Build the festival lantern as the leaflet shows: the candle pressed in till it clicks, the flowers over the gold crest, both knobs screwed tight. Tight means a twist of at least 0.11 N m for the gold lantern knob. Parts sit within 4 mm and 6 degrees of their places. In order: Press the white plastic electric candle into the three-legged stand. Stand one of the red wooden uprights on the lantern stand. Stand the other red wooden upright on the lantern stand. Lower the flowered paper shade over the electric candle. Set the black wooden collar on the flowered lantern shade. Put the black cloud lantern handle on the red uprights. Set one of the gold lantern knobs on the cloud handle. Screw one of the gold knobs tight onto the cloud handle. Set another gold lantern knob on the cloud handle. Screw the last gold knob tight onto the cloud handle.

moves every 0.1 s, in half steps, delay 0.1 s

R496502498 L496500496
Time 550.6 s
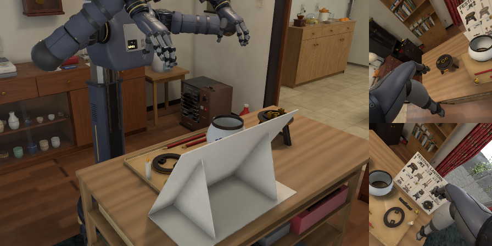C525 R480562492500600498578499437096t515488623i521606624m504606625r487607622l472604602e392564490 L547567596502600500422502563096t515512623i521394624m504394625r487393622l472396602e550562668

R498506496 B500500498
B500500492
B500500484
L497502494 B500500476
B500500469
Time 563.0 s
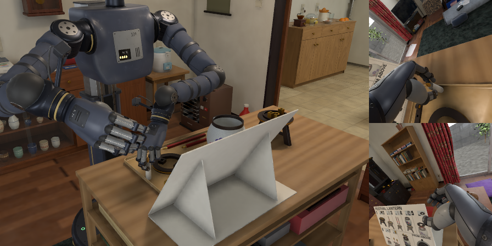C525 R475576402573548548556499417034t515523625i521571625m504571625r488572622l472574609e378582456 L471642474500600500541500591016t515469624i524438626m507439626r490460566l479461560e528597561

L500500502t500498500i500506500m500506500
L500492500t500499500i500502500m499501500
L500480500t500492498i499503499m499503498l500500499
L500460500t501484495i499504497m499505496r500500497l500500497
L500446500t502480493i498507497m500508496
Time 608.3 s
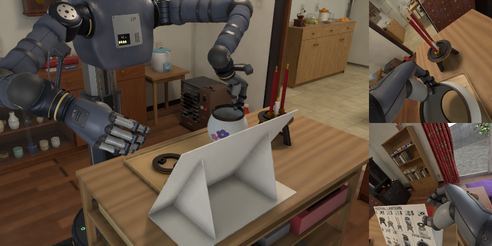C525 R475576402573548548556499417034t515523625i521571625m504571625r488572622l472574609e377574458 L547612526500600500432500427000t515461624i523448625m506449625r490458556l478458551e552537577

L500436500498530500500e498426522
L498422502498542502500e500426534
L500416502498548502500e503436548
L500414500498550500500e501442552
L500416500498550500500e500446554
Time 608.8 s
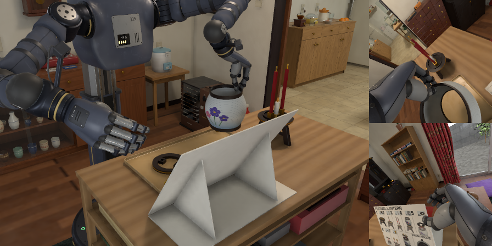C525 R475576402573548549556499417034t515523625i521571625m504571625r488572622l472574609e377574458 L548592526499600499411499454000t515461624i523448625m506449625r490458556l478458551e553521585

L502414500500550502500e500452560
L506414501500550502500e499458564
L510416503498550502500e499466568
L519418506498550502500e500476572
L529420507500550502500e500484574
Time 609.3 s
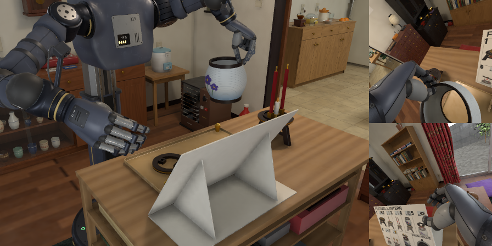C525 R475576402573548549556499417034t515523625i521571625m504571625r488572622l472574609e377574458 L549568526497600499400497501000t515461624i523448625m506449625r490458556l478458551e553510601

L537424510500552502500e504502572
L545430511500552502500
L556438512500550502500
L564444515500550502500
L568450517500550502500
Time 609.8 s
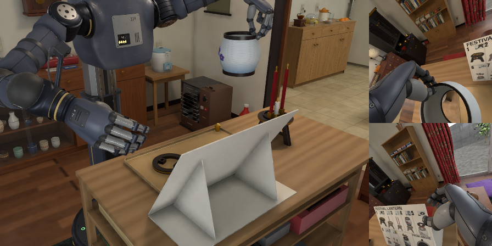C525 R475575402573548548556499417034t515523625i521571625m504571625r488572622l472574609e377574458 L562548529495600501412495547000t515461624i523448625m506449625r490458556l478458551e554511619

L572456517500552502500
L574462518500552502500
L577470520500550502500
L581476520500550500500
L578486518502550500500
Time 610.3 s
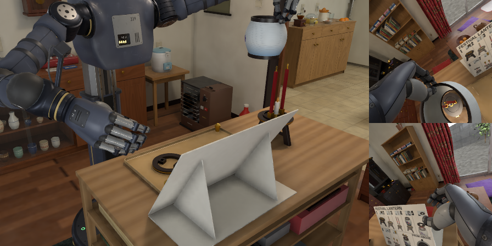C525 R475576402573548548556499417034t515523625i521571625m504571625r488572622l472574609e377574458 L582537535493600504443493582000t515461624i523448625m506449625r490458556l478458551e555516626

L564510513502546500500m499508496r500499499e505506475
L543534510500540500500e506512483
L523544506500526500500
L506540503500512498500
L498526502
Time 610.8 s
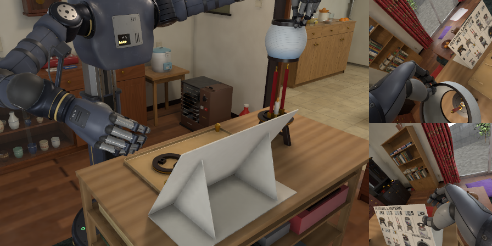C525 R476576402573548548556499417034t515523625i521571625m504571625r488572622l472574609e377574458 L595542537495600507475492596000t515461624i523448625m505449625r490457556l478458551e556521622

hold
hold
L500500498
hold
L500504500
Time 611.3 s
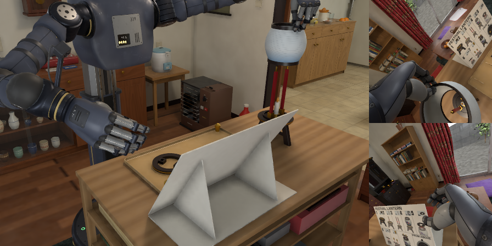C525 R475576402573548548556499417034t515523625i521571625m504571625r488572622l472574609e377574458 L595544537495600506475493597000t515461624i523448625m505449625r490457556l478458551e557522623

L498522500
L498546500
L500572500
L502590500e504528516
L500600500502502502500e501526514
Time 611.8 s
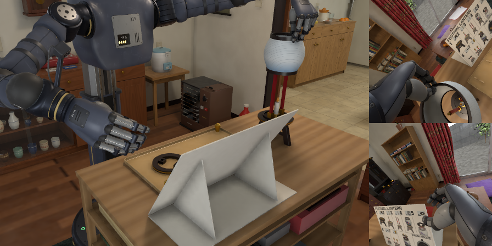C525 R475576402573548548556499417034t515523625i521571625m504571625r488572622l472574609e377574458 L595556537495600506475493597000t515461624i523448625m505449625r490457556l478458551e557526625

L498600502e501530514
L498600500e503534510
L500600500e501532510
L500592500e501526506
L500578500t501481493m501507497e500522504
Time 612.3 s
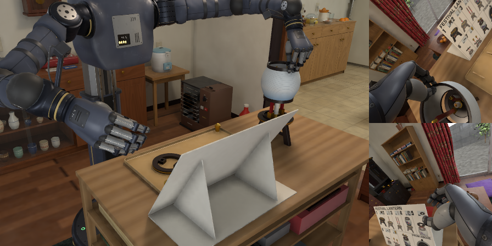C525 R475576402573548548556499417034t515523625i521571625m504571625r488572622l472574609e377574458 L595583538495600508476491597000t515461624i523448625m505449625r490457556l478458551e558535628

L498562500e500514502
L498544500
L498524500
hold
hold
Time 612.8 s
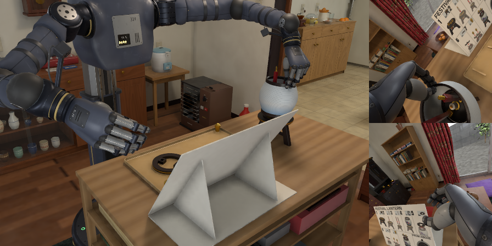C525 R475576402573548548556499417034t515523625i521571625m504571625r488572622l472574609e377574458 L595595537495600507476492597000t515461624i523448625m507448626r490457556l478458551e558540629

L500500500m498509496
hold
hold
L496504498502500496500
L494508497501500492500
L494510499501500494500
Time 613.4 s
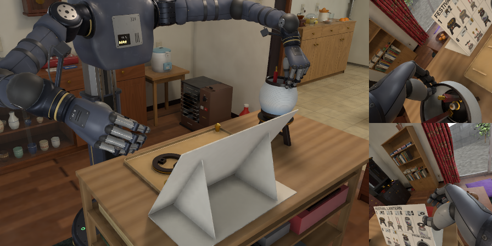C525 R476576402573548548556499417034t515523625i521571625m504571625r488572622l472574609e377574458 L595595537496600508476492597000t515461624i523448625m505449626r490457556l478458551e558540629

L498510500
L500512500
L500514500
L500514500
L498514500
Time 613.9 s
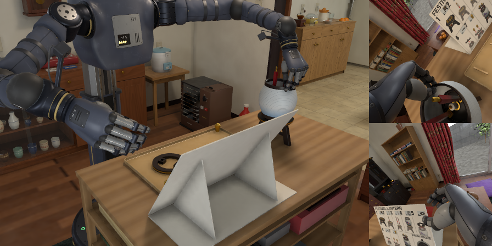C525 R476576402573548548556499417034t515523625i521571625m504571625r488572622l472574609e377574458 L594598537499600508475492597000t515461624i523448625m505449626r490457556l478458551e558540629

L498512500
L500508500
L500508500
hold
hold
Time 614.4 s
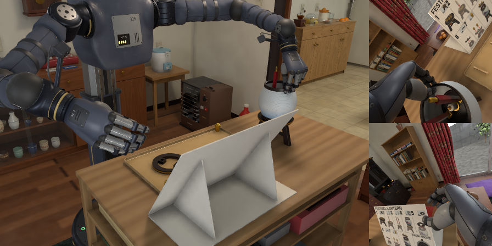C525 R475575402573548548556499417034t515523625i521571625m504571625r488572622l472574609e377574458 L594600537499600508475492597000t515461624i523448625m505449626r490457556l478458551e558541629

L500504502t501490496i499505498m500504498
L500502500t501500500i500500501m500501500
L500502500t500501500i500498500m500498500
Lt500502500i500497500m500497500
Lt500503500i500495500m500496500
Lt500508500i500490500m500490500r500501502l500501502
Lt500509500i500489500m500488500r500502506l500501504
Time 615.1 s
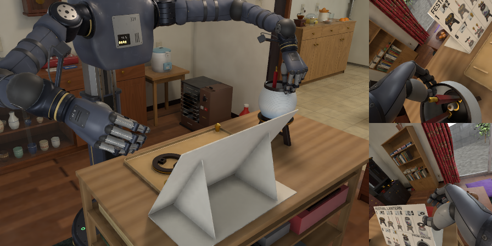C525 R475576402573548548556499417034t515523625i521571625m504571625r488572622l472574609e377574458 L594600537499600508475492597005t515465624i523444626m505445626r490457556l478458551e558541629

Lt500506500m501491500r500502506l500501503
Lr500502504l501501505
Lr500500505
L498496498t500503500i500497500m500496500r500499503l501501504
L491478495t500508500i500492500m500492500r500499503
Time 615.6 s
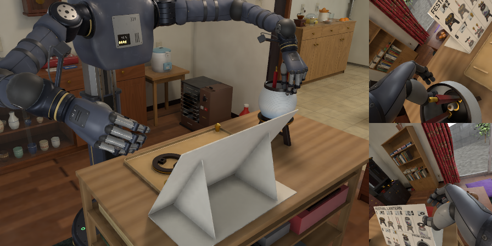C525 R475576402573548548556499417034t515523625i521571625m504571625r488572622l472574609e377574458 L594600537499600508475492597023t515472624i523434626m506434626r490460564l479460557e558541629

L476466486500502500500r500500502
L443482470500508500500l500500501
L411508455498516498500e503490486
L398528450498520500500
L396538451498520500500
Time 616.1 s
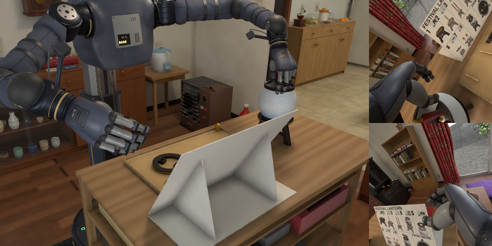C525 R475575402573548548556499417034t515523625i521571625m504571625r488572622l472574609e377574458 L580596530500600507483493598038t515480624i523426626m506427626r490460566l479461560e559539627

L396546453498520500500
L397546455498520500500e506510457
L397546455498520502500e505508453
L396546453496520500500e502510445
L396546453496520500500e502514439
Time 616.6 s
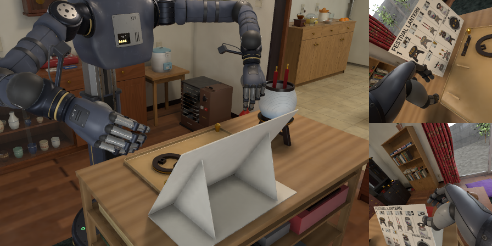C525 R475575402573548548556499417034t515523625i521571625m504571625r488572622l472574609e377573458 L551608517501600506503494600038t515480624i523426626m506427626r490460566l479461560e560542617

L396544453498520502500
L396544453498520502500
L396544453496520500500
L397546455496518500500
L397546455498518500500e477530420
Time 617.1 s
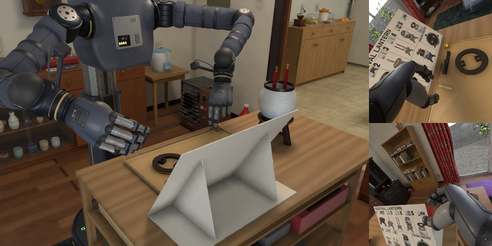C525 R476576402573548548556499417034t515523625i521571625m504571625r488572622l472574609e377574458 L523620503501600503522496598038t515480624i523426626m506427626r490460566l479461560e559549598

L396546453498520502500e471526417
L398546452496520502500
L399548454496520500500
L401548456496520500500
L413548461498518502500
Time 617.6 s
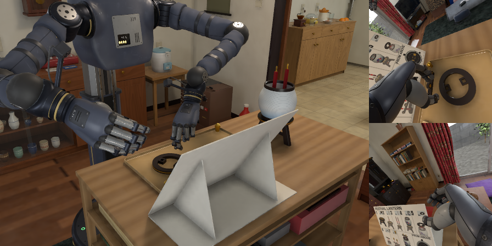C525 R475576402573548548556499417034t515523625i521571625m504571625r488572622l472574609e377574458 L495633491501600502539498592038t515480624i523426626m506427626r490460566l479461560e550559576

L430548467498514502500e458524446
L456546479498508500500
L477540490498504500500
L492524499
hold
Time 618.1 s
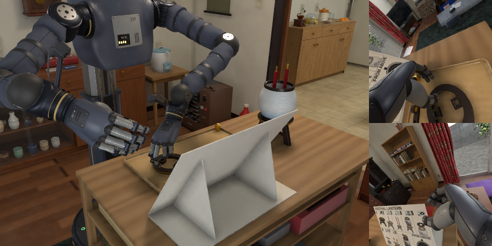C525 R475576401573548548556499417034t515523625i521571625m504571625r488572622l472574609e377574458 L481644484500600501548499588038t515480624i523426626m506427626r490460566l479461560e540567564

hold
L500502500
L500508500t500494500i500506500m500506500
L502528500
L502546500i500506500m500506500
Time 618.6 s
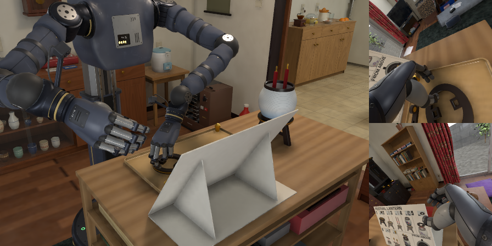C525 R475576402573548548556499417034t515523625i521571625m504571625r488572622l472574609e377574458 L481645484500600500548500588033t515478624i523429626m506429626r490460566l479461560e539568564

L500542500t500495500i500506500m500506500
L500526500t500496500i500506500m500506500
L500514500t500496500i500506500m500506500
Lt500496500i500506500m500506500
Lt500494500i500506500m500506500
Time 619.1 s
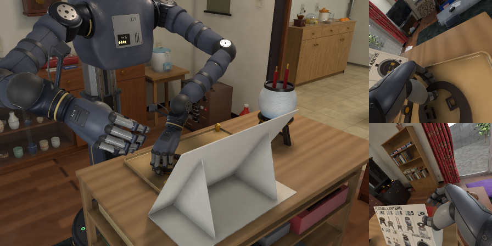C525 R475575402573548548556499417034t515523625i521571625m504571625r488572622l472574609e377574458 L481652484500600500548500588019t515472625i523438626m506437626r490460566l479461560e537573564

Lt500494500i500506500m500507499
Lt500500499i500502500m500507499
L502506504t500500499i500501499m500505499
L502498504t501492498i499506498m500504498r500500499l500500499
L502482504t501484496i499508497m500505497r500500497l500500497
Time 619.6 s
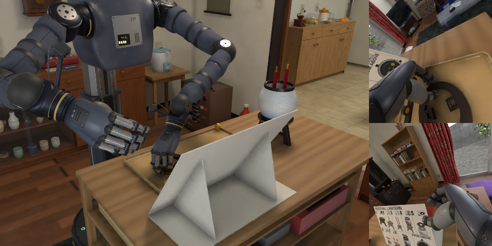C525 R475576402573548548556499417034t515523625i521571625m504571625r488572622l472574609e377574458 L481652484500600500548500588014t515471625i524442626m506442626r490460566l479461560e537573564

L502456500t502480494i499509497m500506496l501500497
L500446500t502481495r500500497
L498466500r500500497l501499498
L500490500t502483495m499507497l501500498
Lr500500497l500500498
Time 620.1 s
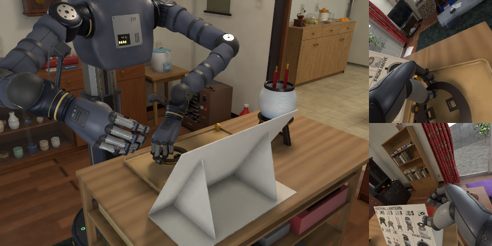C525 R475575402573548548556499417034t515523625i521571625m504571625r488572622l472574609e377574458 L481643484500600500548500588012t515469625i524443626m507442625r490460562l479460556e540568564

Lr500500497l500500498
hold
Lr500499497l500499498
L500484500500498498500e506480497
L500458500500494498500e512468501
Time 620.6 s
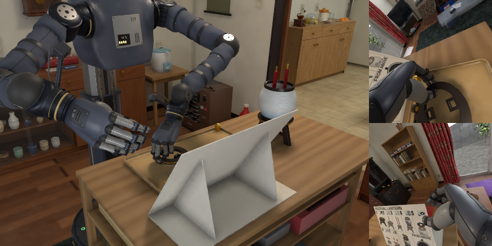C525 R475576402573548548556499417034t515523625i521571625m504571625r488572622l472574609e377574458 L481642484500600500548500588012t515469625i524443626m506442625r490459558l479460553e540568564

L502428502502488500500t503483495r500499499l500499498e519454504
L506402503502480500500e523442508
L521390510502476500500e528434517
L538390520502476500500r499499499e533432531
L559402530502476500500e539434548
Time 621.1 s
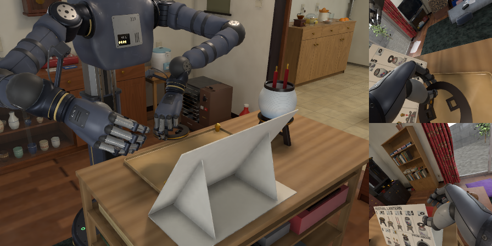C525 R475576401573548549556499417034t515523625i521571625m504571625r488572622l472574609e377574458 L485618486500600501533499594012t515469625i524443626m506442625r490458557l478459551e545557566

L578416538502476500500e541442564
L591432545502474502500e540446576
L600444548502474502500
L604454549504476500500
L606456549504476500500
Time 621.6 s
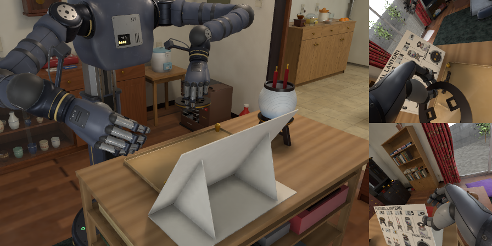C525 R476576402573548549556499417034t515523625i521571625m504571625r488572622l472574609e377574458 L508598497499600502509499600012t515469625i524443626m506442625r490458556l478459551e555543585

L606458549502476500500
L606458551502476500500e511472583
L606458551502474500500e507474582
L606458549504474500500e502476572
L606458549504476502500e497478567
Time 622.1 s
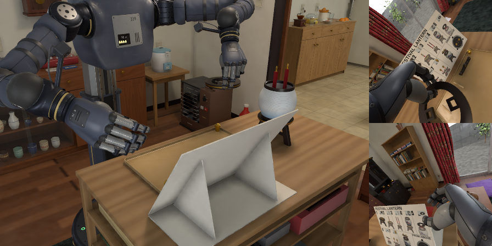C525 R475575402573548548556499417034t515523625i521571625m504571625r488572622l472574609e377574458 L537585511499600503486497599012t515469625i524443626m506442625r490458556l478459551e560537608

L606458549502476502500i498509497m500506498r500499500
L606458549502474500500
L606458551502474500500
L606456551502474500500
L606458549502476500500e493484531
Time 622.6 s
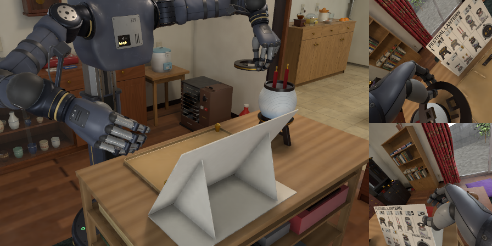C525 R475575402573548548556499417034t515523625i521571625m504571625r488572622l472574609e377574458 L566573525497600504463495593012t515469625i525443626m507441626r490457556l478459551e559534625

L606462549502476500500e494484523
L608468551502474500500e496488515
L597492546502476500500e497496510
L580520538502480500500
L551542525500486500500
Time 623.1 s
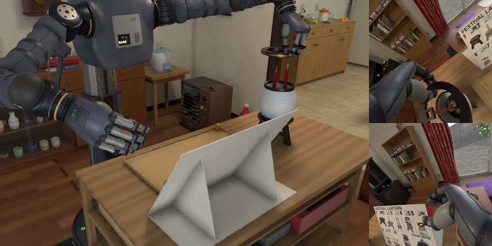C525 R475575402573548548556499417034t515523625i521571625m504571625r488572622l472574609e377574458 L594566538495600504443494582012t515469625i525443626m507441626r490457556l478459551e557532631

L521550510500492500500
L504538502
hold
hold
Lt503482494
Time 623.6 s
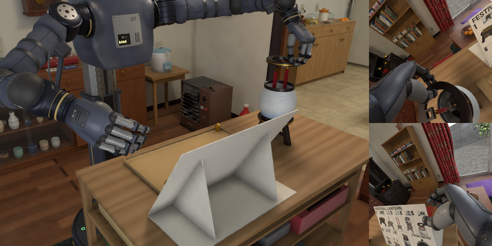C525 R476576402573548548556499417034t515523625i521571625m504571625r488572622l472574609e377574458 L599575540494600504439493579012t515469625i525443626m507442626r490457556l478459551e557535632

L498502500
L498510500
L500520498498500500500
L500528498
L500532500
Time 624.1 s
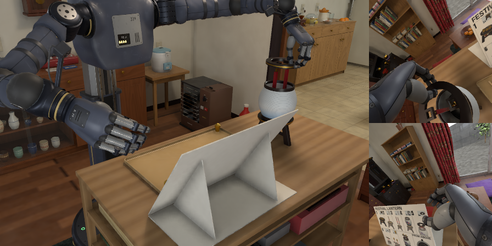C525 R475576402573548548556499417034t515523625i521571625m504571625r488572622l472574609e377574458 L599577540494600503439494579012t515469625i525442626m507441626r490457556l478459551e557536632

L500528500
L500522502
L498522500
L498530500
L500542500i497510496
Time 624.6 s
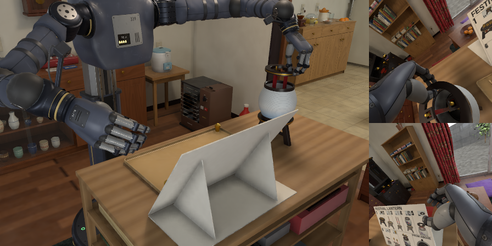C525 R475576402573548548556499417034t515523625i521571625m504571625r488572622l472574609e377574458 L599584540494600503439494579012t515469625i525442626m507441626r490457556l478459551e557538633

L500552500e500506500
L500550500
L500534500
L498520500
L498512500
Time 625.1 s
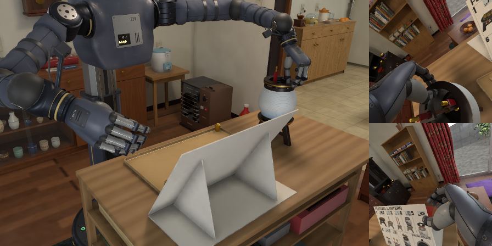C525 R476576402573548548556499417034t515523625i521571625m504571625r488572622l472574609e377574458 L599595540494600503439494579012t515469625i524442626m507441626r490457556l478459551e557541633

L500508500
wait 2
L500502500t502487497i499507498m499504499
L500500500t501496499i500502499m500501499
L500500500t500501500i500499500m500499500
Lt500502500i500498500m500498500
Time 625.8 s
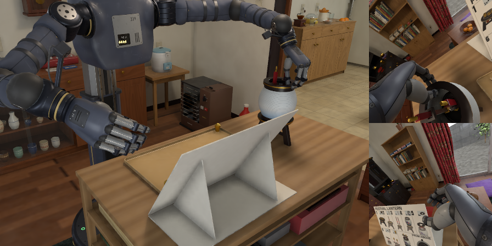C525 R475576402573548548556499417034t515523625i521571625m504571625r488572622l472574609e377574458 L599596540494600503439494579013t515470625i524442626m506441626r490457556l478459551e558541632

Lt500503500i499497500m500496500
Lt500504500i500495500m500495500
Lt500510499i500488499m500488499r500500503l500501501
Lt500506500r500502506l500502505
Lm500493500r500501504l500501504
Lm500498500r500502506l501501506
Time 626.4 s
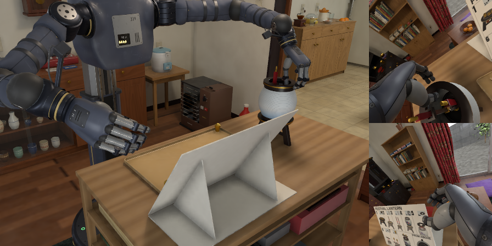C525 R475576402573548548556499417034t515523625i521571625m504571625r488572622l472574609e377574458 L599595540494600503439494579033t515478625i524431625m507430625r490458559l478460552e558541632

L500498500t500500499i500499500m500499500
L496478496l501501504
L487460489r500500502l500500502
L456472468t500501500
L426496445r500500501
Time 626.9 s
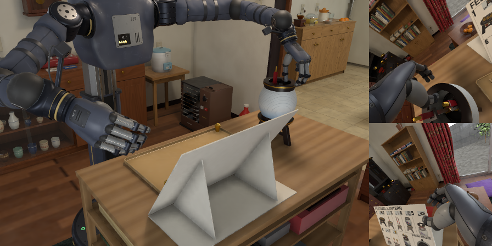C525 R476576402573548548556499417034t515523625i521571625m504571625r488572622l472574609e377574458 L598591539494600503439494579036t515479624i524428625m507427625r490460565l479461559e558540632

L409518435500500498500e507492467
L407532435e508494457
L407540437
L407544439498500500500
L407544439498500498500
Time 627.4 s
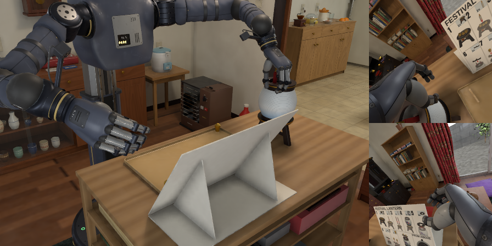C525 R475576402573548548556499417034t515523625i521571625m504571625r488572622l472574609e377574458 L575595523495600503438495579037t515480624i524428625m507427625r490460566l478461559e559540622

L407542437e502510427
Re502496498 L407542437e498510420
L407542437500502498500e493514418
L407544439e487520411
L407542437498500498500e480526410
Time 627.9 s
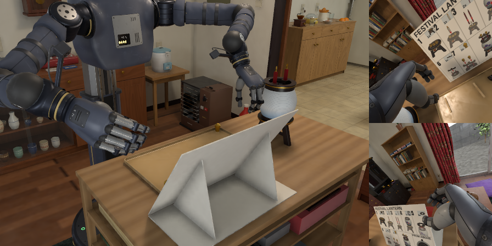C525 R475576402573548548556499417034t515523625i521571625m504571625r488572622l472574609e377574458 L549606506497600502439496579037t515480624i524428625m507427625r490460566l478461559e559545601

L407542437e474526410
L407544439498500498500e466528409
L409546439e458528408
L409548439e453530412
L414556443500502498500e447538421
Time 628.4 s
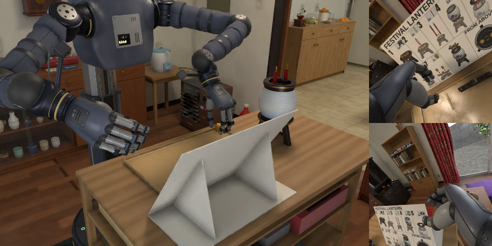C525 R475576402573549548556499417034t515523625i521571625m504571625r488572622l472574609e377574458 L524618489498600501439498579037t515480624i524428625m507427625r490460566l478461559e551553576

L422564448e442540428
L441572460498500498500e450540449
L461574474e460540468
L481568490498500498500e474534485
L496552498
